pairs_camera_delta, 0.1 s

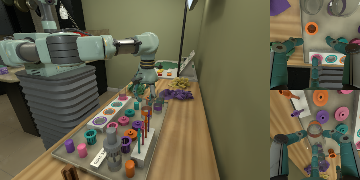R 54 45 578, 2 92 39, -38 -35 86, 45, tips 0 -31 146, 26 15 146, -26 15 146. L 65 -38 798, 1 92 39, 22 38 -90, 66, tips 0 41 147, 36 -20 147, -35 -20 147. Base. Camera 431, -2 -92 -39

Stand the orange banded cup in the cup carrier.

R: position x=-56 y=-15 z=+23 rotation rx=+0.0 ry=-10.5 rz=-4.2 grip=-15 thumb thumb_x=+0 thumb_y=+14 thumb_z=-5 index index_x=-18 index_y=-10 index_z=-8 middle middle_x=+19 middle_y=-10 middle_z=-8 | L: position x=+61 y=+7 z=-12 rotation rx=-0.1 ry=-2.7 rz=-1.9 grip=+1 thumb thumb_x=+0 thumb_y=+0 thumb_z=+0 index index_x=+0 index_y=+0 index_z=+0 middle middle_x=-1 middle_y=+0 middle_z=+0 | base forward=+0 left=+0 turn_left=+0.0
